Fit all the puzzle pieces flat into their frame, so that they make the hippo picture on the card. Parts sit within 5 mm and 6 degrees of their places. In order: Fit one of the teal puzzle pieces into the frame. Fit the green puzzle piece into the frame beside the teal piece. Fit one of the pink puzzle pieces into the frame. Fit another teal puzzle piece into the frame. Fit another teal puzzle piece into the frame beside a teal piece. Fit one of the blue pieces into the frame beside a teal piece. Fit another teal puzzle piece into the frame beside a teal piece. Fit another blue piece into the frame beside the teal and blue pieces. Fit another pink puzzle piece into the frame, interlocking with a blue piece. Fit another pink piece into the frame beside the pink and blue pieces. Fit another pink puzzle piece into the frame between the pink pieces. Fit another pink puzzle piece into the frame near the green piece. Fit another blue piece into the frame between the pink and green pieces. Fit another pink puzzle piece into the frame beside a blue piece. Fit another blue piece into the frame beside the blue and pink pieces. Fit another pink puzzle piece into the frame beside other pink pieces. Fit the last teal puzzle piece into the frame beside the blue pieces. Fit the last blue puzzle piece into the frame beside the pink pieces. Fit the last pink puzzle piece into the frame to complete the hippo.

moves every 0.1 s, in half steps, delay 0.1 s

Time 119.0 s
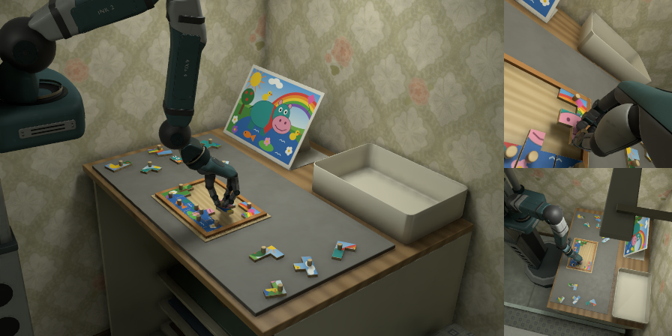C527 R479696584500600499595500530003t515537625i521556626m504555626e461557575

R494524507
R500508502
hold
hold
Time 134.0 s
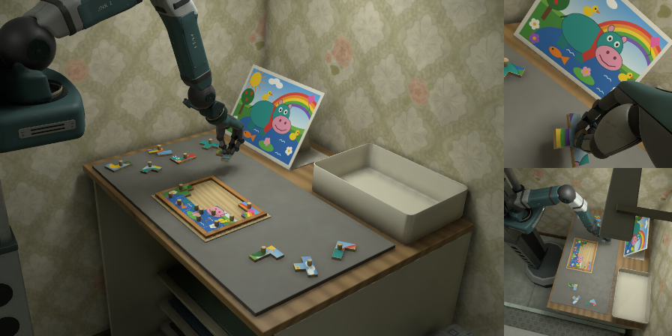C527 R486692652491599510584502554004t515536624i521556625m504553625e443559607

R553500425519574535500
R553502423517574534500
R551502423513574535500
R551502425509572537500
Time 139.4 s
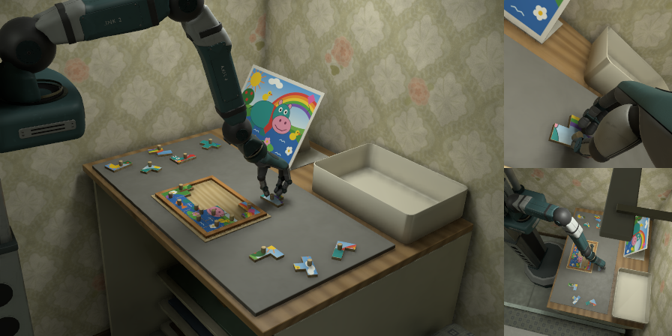C527 R517704609499600500593501538014t515532624i521561626m504561625e462568582

R500508500t500504500i500494500m500495500
R500504500t500505500i500494500m500495500
Rt500501500i500499500m500495500
Rt500499500m500495500
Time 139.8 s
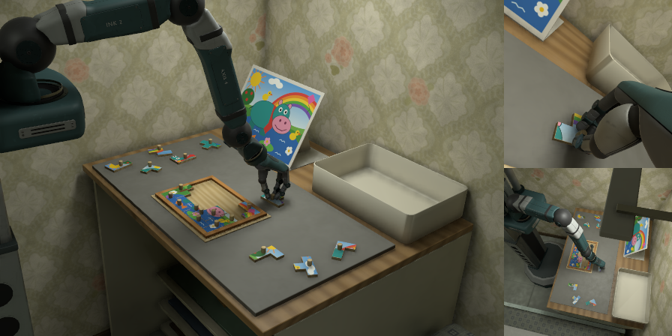C527 R517705609500600500593500538005t515535625i521556626m504555626e462570583

Rt500505498i500495498m500499499
R498498500m500501499
R497476497t500507498m500501499
R491452494i499496499m500499499
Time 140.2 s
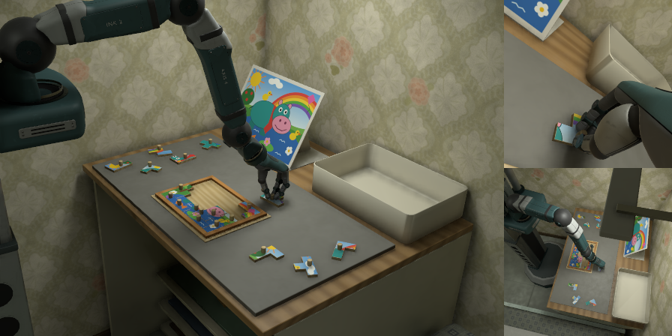C527 R517703609500600500593501538004t515536624i522555626m504555625e462568582

R467450473500502500500t501505499
R439460450500504500500
R423478437500506500500
R418494434500508500500
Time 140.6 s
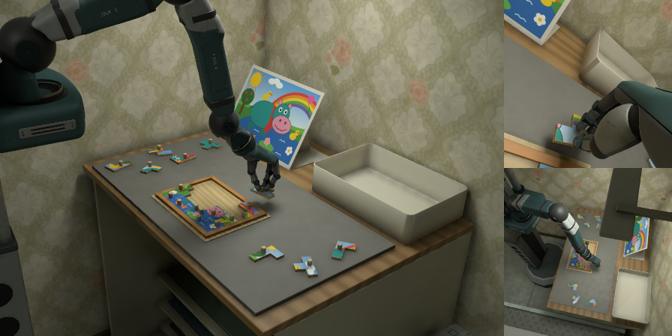C527 R507695601500600500593500536004t514536624i521555626m504555625e460559580

R420508434500510500500
R429518440500508502500
R456528464500506502500i500495498
R484532486
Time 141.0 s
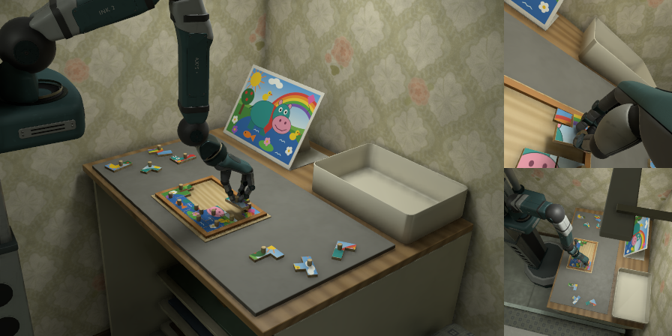C527 R491698588500600500596500529004t514536624i521555626m504555625e461557575

R500522498
hold
hold
hold
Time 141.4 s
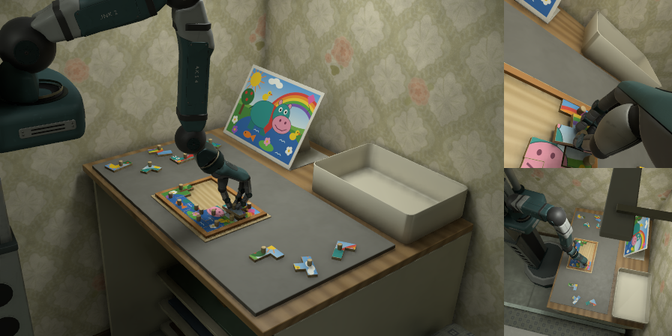C527 R491701588500600500596500529004t514536624i522554625m504555625e462560575

hold
Rt502506498i499496499
hold
hold
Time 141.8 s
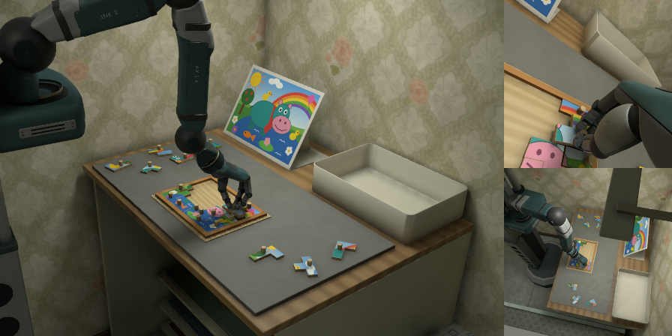C527 R491701588500600500596500529004t515536624i522555626m504555625e462560575

R500502498506508499500
R500504498512516501500
R498504498508512500500
R500504498
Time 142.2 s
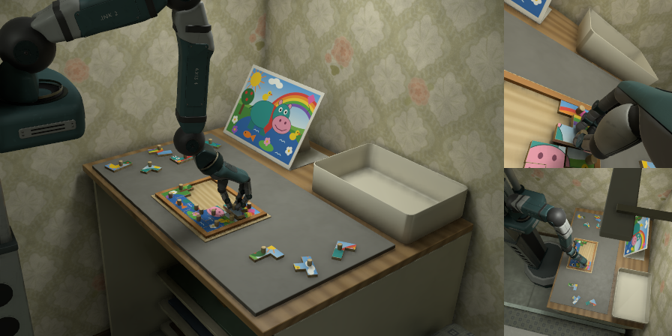C527 R491701588500600505597499522004t515536624i521555626m504555625e462561574

R500504500
R500504500
R500506500
R500508500
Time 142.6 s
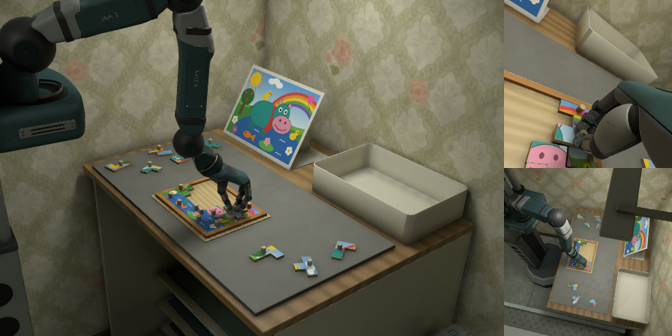C527 R491702588500600506598498522004t515536624i521555626m504555625e463562574

R500510498500502500500
R499508496
R499506496
hold
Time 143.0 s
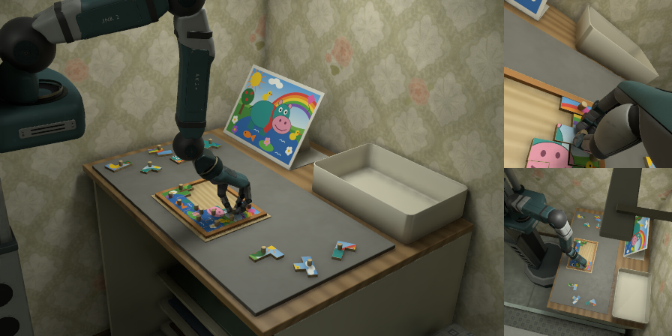C527 R491704587500600506598498521004t515536624i521555626m504555625e463564574

hold
R500502500500500498500t501504500i500496499
R500502500501500496500t500501500i500499500m500499500
Rt500499500i500501500m500501500
Rt500497499i500504500m500504500
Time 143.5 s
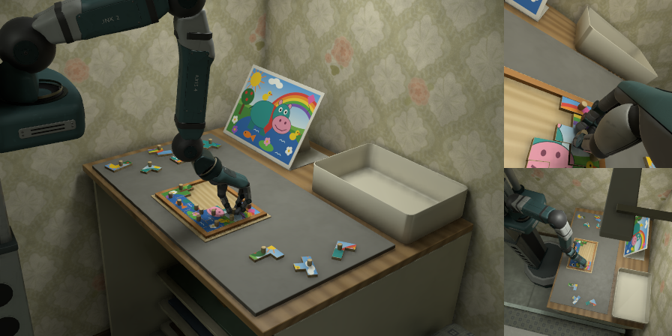C527 R491704587502600506598497521004t515536625i522555626m504555625e464564574

R500498498t500495500i500506500m500506500
R498490500t500488500i500515499m500511500
R488474508500498500500t500492500i499511499m500510500
R475464521500492500500t500496500i500507499
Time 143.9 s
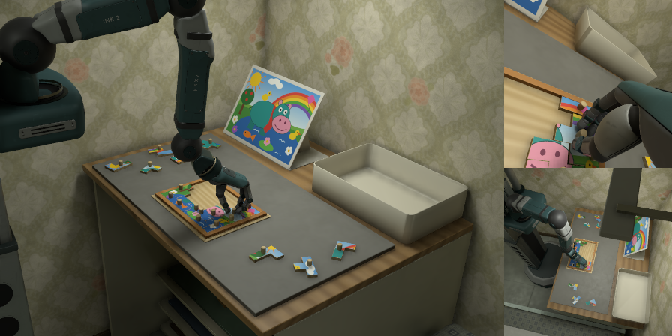C527 R490703587502600506598497521016t515530624i522562626m504561625e463564574

R448474544498484500500i500501500
R421490565498474502500i500499500
R409498575498470502500
R406500576498468500500
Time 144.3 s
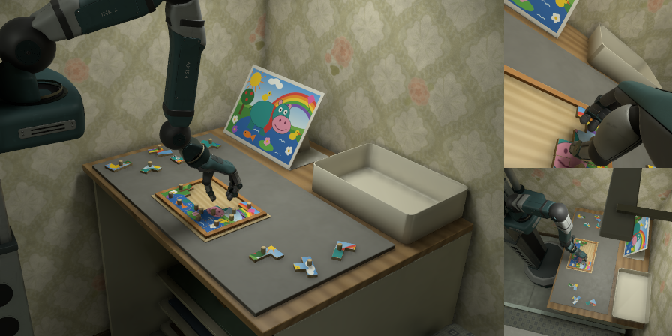C527 R480698595501600506594497533027t515526624i521568625m504568625e459558582

R406500578498466500500
R403500580500464502500
R403502580500464502500
R403502580500462500500
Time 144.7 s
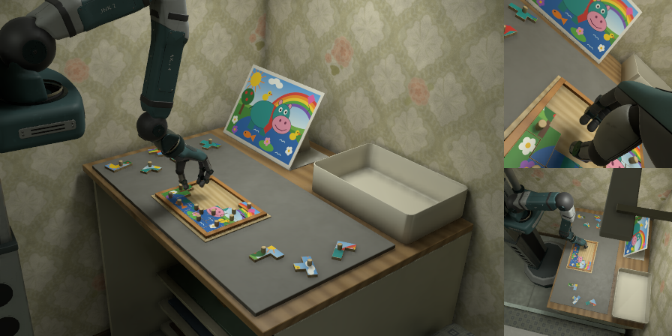C527 R459698611500600504583498556027t515526624i521568625m504568625e449559599

R403500580498460500500
R401500579498460502500
R401500579500462502500
R401500579500462500500
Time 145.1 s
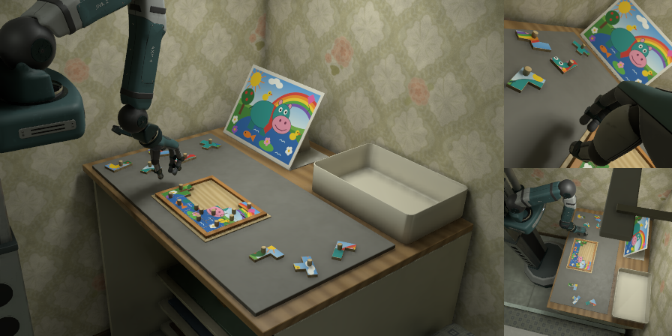C527 R437698630499600502560499580027t515526624i521568625m504568625e430559618

R401500579500462500500
R401500581498464500500
R401500579498466500500
R407502572500468500500
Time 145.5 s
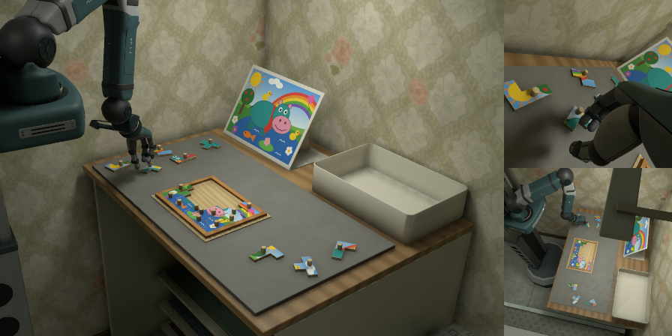C527 R416698646500600500536500593027t515526624i521568625m504568625e411558627

R427510556500476500500
R449518538500484500500
R471514520
hold
